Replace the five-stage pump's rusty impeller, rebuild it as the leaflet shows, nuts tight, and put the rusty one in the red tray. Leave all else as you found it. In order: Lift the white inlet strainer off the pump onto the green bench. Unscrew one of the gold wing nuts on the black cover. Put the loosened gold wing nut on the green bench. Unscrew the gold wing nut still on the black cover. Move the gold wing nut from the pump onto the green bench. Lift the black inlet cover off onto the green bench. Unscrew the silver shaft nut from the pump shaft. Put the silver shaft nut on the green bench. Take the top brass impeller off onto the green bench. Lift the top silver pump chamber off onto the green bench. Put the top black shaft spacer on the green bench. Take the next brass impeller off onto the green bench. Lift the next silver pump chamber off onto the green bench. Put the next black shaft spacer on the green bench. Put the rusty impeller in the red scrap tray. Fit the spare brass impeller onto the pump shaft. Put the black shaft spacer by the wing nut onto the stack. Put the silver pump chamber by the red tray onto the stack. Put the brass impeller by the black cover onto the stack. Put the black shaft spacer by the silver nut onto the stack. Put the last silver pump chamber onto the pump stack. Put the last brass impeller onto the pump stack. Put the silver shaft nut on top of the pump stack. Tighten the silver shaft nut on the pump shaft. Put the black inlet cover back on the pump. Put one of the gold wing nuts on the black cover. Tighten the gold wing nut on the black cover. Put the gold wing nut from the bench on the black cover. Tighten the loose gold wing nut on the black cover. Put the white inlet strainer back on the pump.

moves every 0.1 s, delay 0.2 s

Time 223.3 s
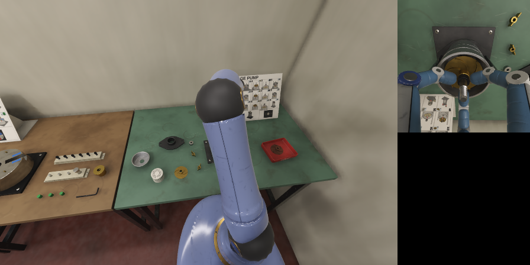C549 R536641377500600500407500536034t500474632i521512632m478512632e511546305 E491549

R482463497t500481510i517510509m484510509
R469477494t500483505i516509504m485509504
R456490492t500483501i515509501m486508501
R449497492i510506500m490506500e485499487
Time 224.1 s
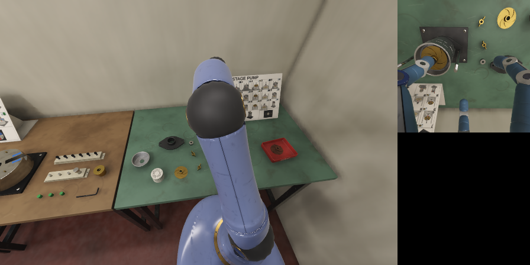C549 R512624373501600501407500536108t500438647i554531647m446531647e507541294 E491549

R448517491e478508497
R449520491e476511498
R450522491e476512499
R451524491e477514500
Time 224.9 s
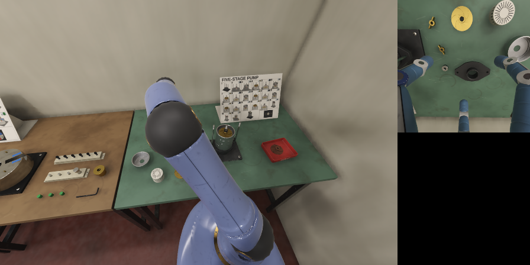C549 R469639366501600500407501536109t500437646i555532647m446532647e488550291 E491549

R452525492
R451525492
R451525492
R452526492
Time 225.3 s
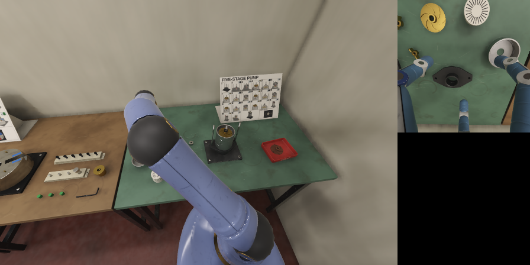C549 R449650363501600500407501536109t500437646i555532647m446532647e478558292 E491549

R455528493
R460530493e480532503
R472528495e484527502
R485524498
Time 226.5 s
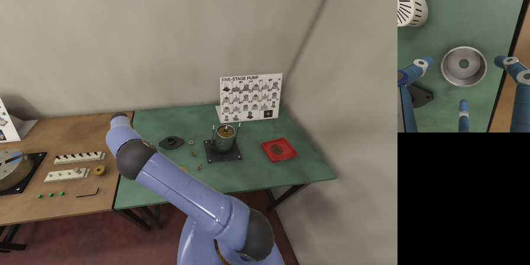C549 R421671358500600500407500536109t500437646i555532647m446532647e464580295 E491549

R500522500
R500513500
hold
hold
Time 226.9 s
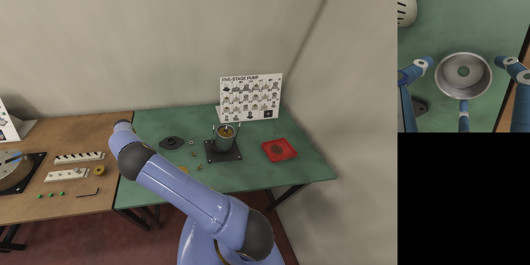C549 R420681358500600500407500536109t500437646i555532647m446532647e462584296 E491549

hold
Rt500507500i496498500m504497500
Rt500513500i491495500m509495500
Rt500512500i490494500m510494500
Rt500503500i490494500m509494500
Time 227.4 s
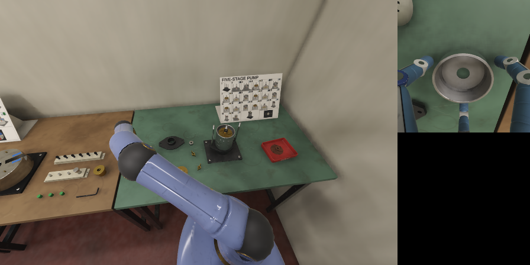C549 R420682358500600500407500536108t500439646i554531647m446531647e462585297 E491549

R500500500t500498500i497498500m503498500
Rt500505500i489494499m512493499
Rt500514499i481489497m520489497
Rm520488497
Ri481490498
Rt500513499
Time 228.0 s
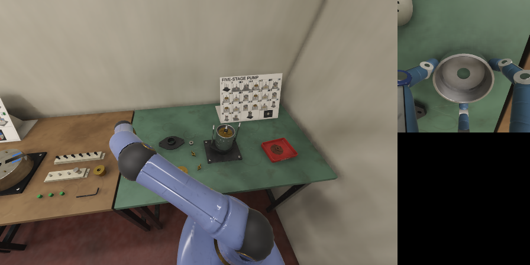C549 R420682358500600500407500536090t500446647i546526647m454526647e462585297 E491549

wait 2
R501487500i482489498
R501474500
R504459501
R510451502e510474492
R523452504
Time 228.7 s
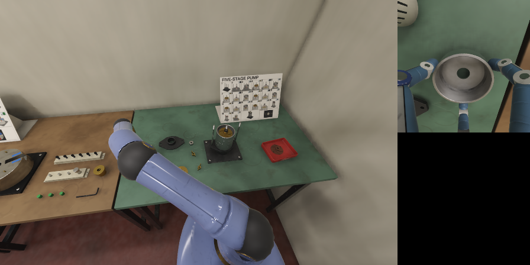C549 R421677358500600500407500536090t500446647i546526647m454526647e463582296 E491549

R536459505
R544465507
R547468508t500514499m517488498
R548470508e523472497
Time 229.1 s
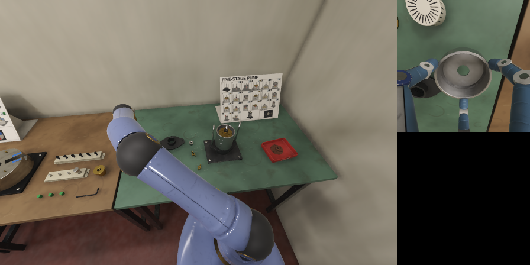C549 R429659359500600501407499536090t500446647i546526647m455526647e469569293 E491549

R549471509e523475497
R549471509e523477498
R549470509i484488498m517487498e524479498
R548470508
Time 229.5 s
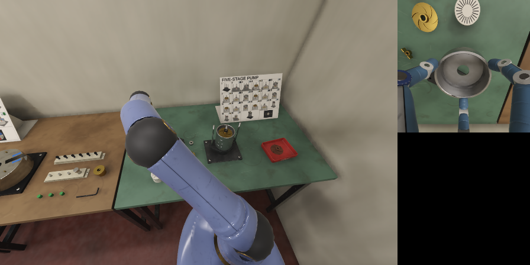C549 R449647363499600501407499536090t500446647i545526647m454526647e479557291 E491549

R549470508
R548471508
R548471508
R549473508e521489500
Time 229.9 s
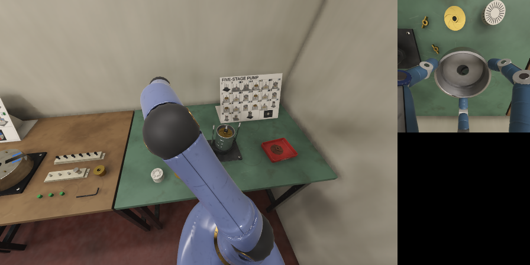C549 R469635366500600501407499536090t500445647i546525647m454525647e490548291 E491549

R550474509e519491501
R551478509
R552481509
R554486509
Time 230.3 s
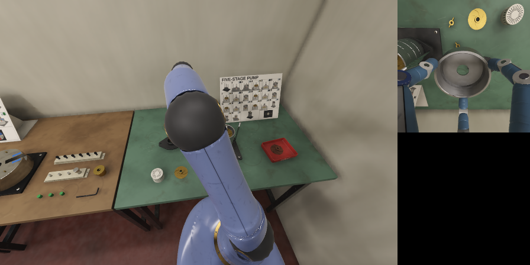C549 R490624369500600500407500536090t500445647i546525647m454525647e500543290 E491549

R555490510
R555494510i484488498m516487497e512501512
R554498509
R548505508
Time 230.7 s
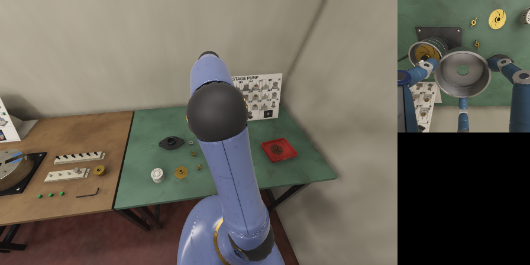C549 R512618373500600500407500536090t500445647i546525647m454525647e508540293 E491549

R541511506
R526518504
R513520502
R504514500t500516499i485488498
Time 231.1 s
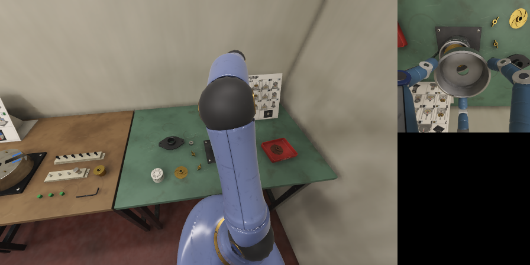C549 R532620376500600500407500536090t500445647i545525647m454524647e513542299 E491549

hold
hold
hold
R498497501
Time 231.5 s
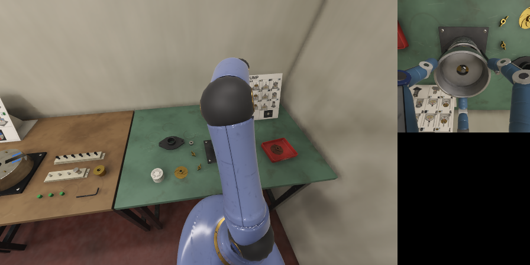C549 R536626377500600500407500536090t500445647i546524647m454524647e513543301 E491549

R497498502
R498506501
R499515500i485487498m516487498
R500518500e494505506
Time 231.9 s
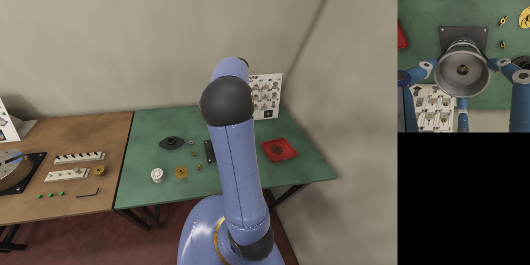C549 R535626378500600500407500536090t500444647i546524647m454524647e513543302 E491549

R500516500
R500513499
R501509499
R500508499
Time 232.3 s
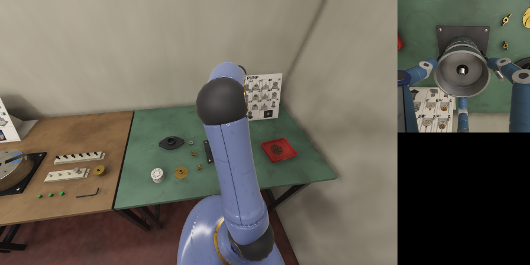C549 R535634378500600500407500536090t500444647i546524647m454524647e511545304 E491549

R500507500
R500504500i485487498m515486498
hold
hold
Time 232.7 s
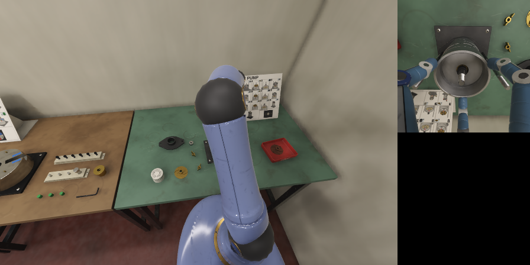C549 R535637377500600500407500536090t500444647i546524647m454524647e511546305 E491549

R500501500t500512499i489491498m511490498
R500502500t500504500i496497500m504497500
Rt500499500i501500500m500501500
Ri501501500m499501500
Rt500499500i502501500m498501500
R500498500t500498500i502501500m498501500
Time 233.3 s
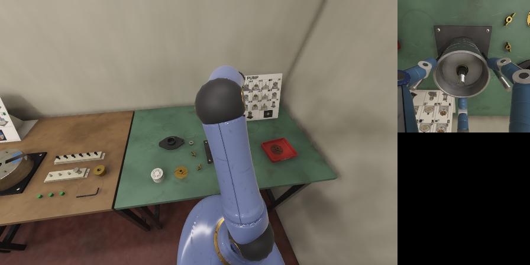C549 R535638378500600500407500536092t500443646i547524647m453524647e511546305 E491549

R500486500t500495500i506504500m494504500
R499473499t500495500i506505500m494505500
R492467495t500498500
R483469489i502503500
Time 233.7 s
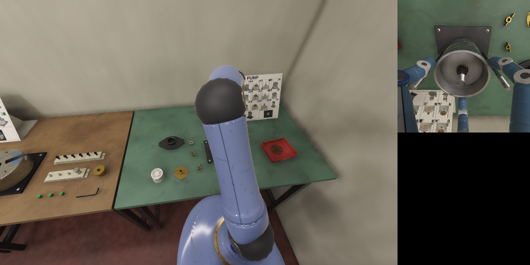C549 R535636377500600500407500536099t500440647i550526647m451526647e511545304 E491549

R470480482
R460492475e495489471
R454500471m500501500
R454504470
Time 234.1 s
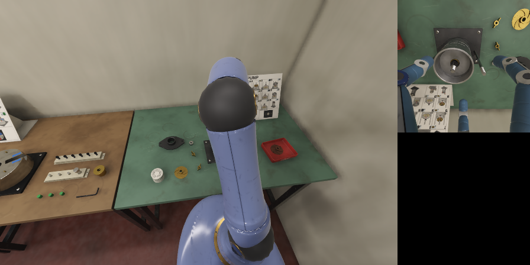C549 R528624373500600501407500536108t500438647i554530647m446530647e512540296 E491549

R455512471
R457520472
R459528474
R463534477
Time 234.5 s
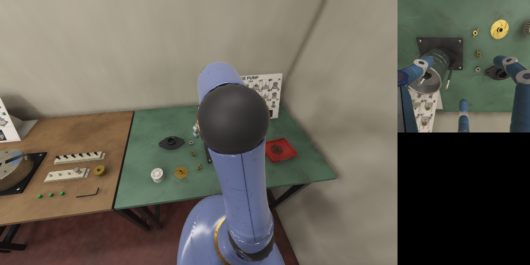C549 R509626361501600501407500536108t500438647i554531647m446531647e511536284 E491549

R467539479e479507499
R470542481e475509502
R471543482e474511504
R472543483
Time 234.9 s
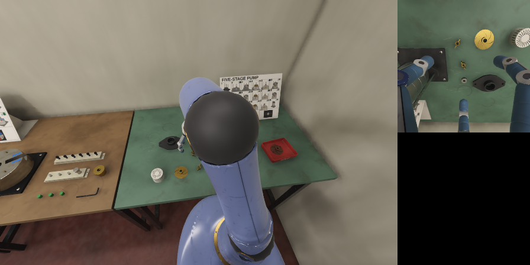C549 R492642351501600500407501536108t500438647i554531647m446531647e503538282 E491549

R474544484
R478544485
R486537490
R493528495
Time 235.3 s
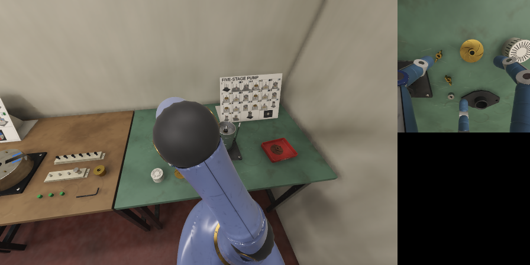C549 R480661343501600500407501536108t500438647i554531647m446531647e492545285 E491549

R497515499
R499505500
R500500500
hold
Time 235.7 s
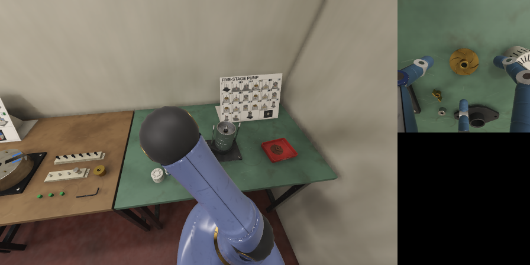C549 R477671341500600500407500536108t500438647i554531647m446531647e488548288 E491549

R500500500t500503500i498500500m501499500
R500504500t500509500i494497500m506497500
R500507500t500512500i491495500m509495500
R500509500i491494500m509495500
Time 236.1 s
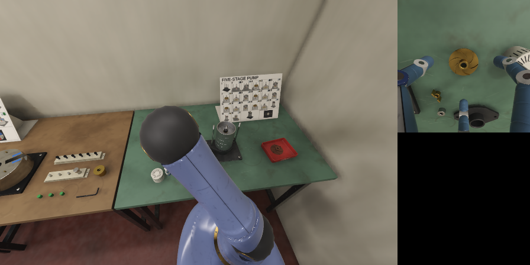C549 R477671341500600500407500536107t500438647i554531647m446531647e489548288 E491549

R500509500t500506500i490494500m510495500e493506503
R500510500i490494497m510494497
R500509500t500504500i490494493m510494493
R500509500t500508497i490494489m510494489
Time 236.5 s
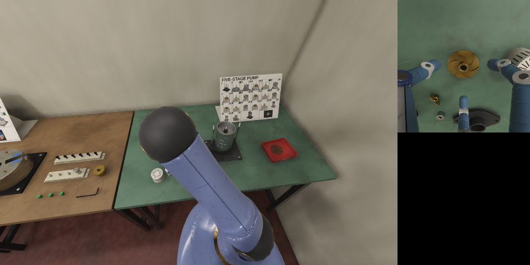C549 R477675341500600500407500536084t500450647i543525647m456525647e487550289 E491549

R501509500t500511492i490494489m510494489
R500510500t500512488i490495492m510494492
R500510500t500512489i492496496m508495496
R500509500t500509494i498499499m502499499
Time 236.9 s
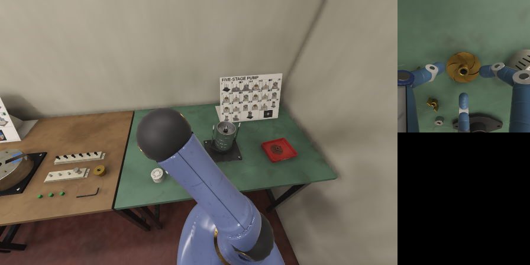C549 R477679341500600500407500536053t500461641i528516635m472516635e485553292 E491549

R500509500t500506498i497498500m503498500
R500509500t500505499m502499500
R501510500t500497502i494497497m506497497
R501510500t500502500i499499500m501500500
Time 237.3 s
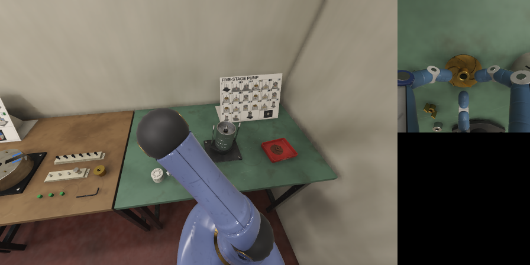C549 R476683341500600500407500536037t500472633i523513633m477513633e483555295 E491549

R500509499
R500505500i502501501
R500502500
Rt500501500
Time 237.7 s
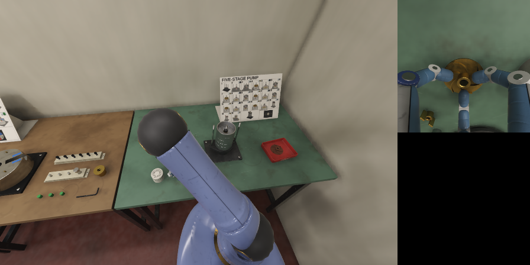C549 R476687341500600500407500536032t500475633i520512632m479512632e483557297 E491549

hold
Rt500502500i498499500m502498500
Rt500508500i493496500m507496500
Rt500511500i490494500m510494500
Rt500510500i490495500m509495500
Rt500499499i498499498m502499498
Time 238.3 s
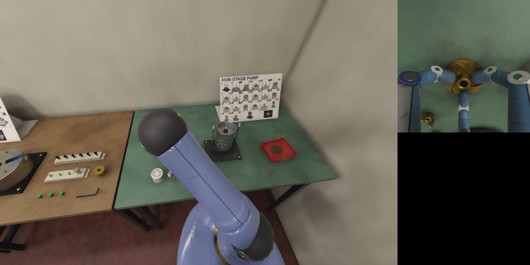C549 R476687341500600500407500536027t500478632i519511632m482511632e483557297 E491549

Rt500505494i490495491m510494491
Rt500511490i483490484m517490483
Rt500513491i482490485m518489484
Ri483490486
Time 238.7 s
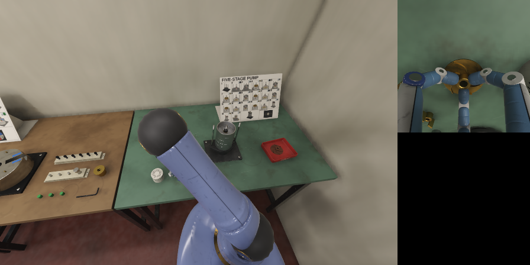C549 R476688341500600500407500536017t500483631i514508631m486508631e483557297 E491549

R500493500
R500482500
R501468500
R502455501e514478474
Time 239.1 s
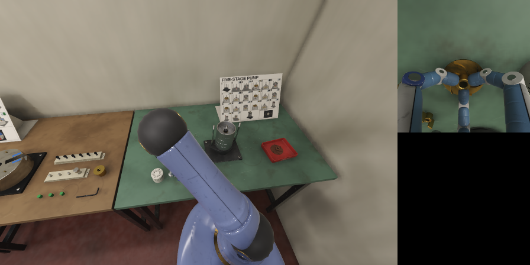C549 R477687341500600500407500536016t500483631i514508631m486508631e483556296 E491549

R507449505e518477475
R513448509
R520450513
R524452515
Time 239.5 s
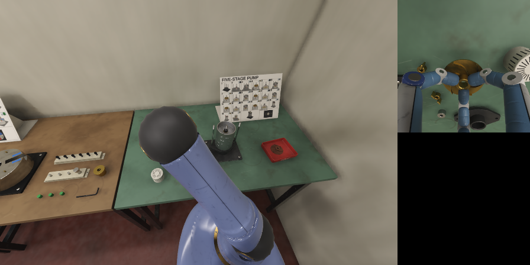C549 R478670342499600501407499536016t500483631i514508631m486508631e489548287 E491549

R526453516
R527453517
R528454518
R530456519e518494497
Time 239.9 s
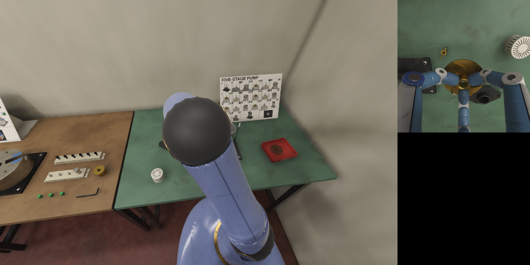C549 R487650348499600501407499536016t500483631i514508631m486508631e501540283 E491549

R533460521
R536465522
R541471525
R544480527
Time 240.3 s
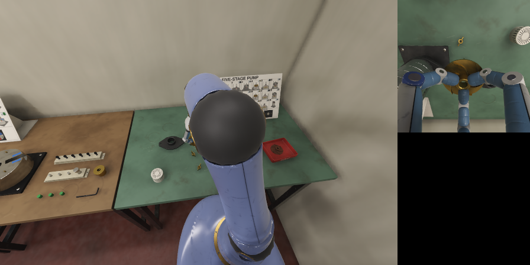C549 R500631355500600501407499536016t500483631i514508631m486508631e510536281 E491549

R546488529
R548495530
R545502528e497513531
R540509524e498514530
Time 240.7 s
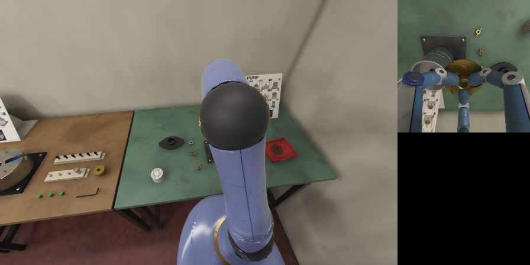C549 R518622366500600500407500536016t500483631i514507631m486508631e512537288 E491549

R529515517
R516521509
R507518504
R502509501
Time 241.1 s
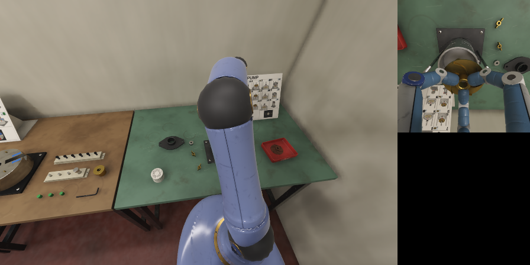C549 R534625376500600499407500536016t500483631i514507631m486508631e512543300 E491549

hold
hold
hold
R499504500
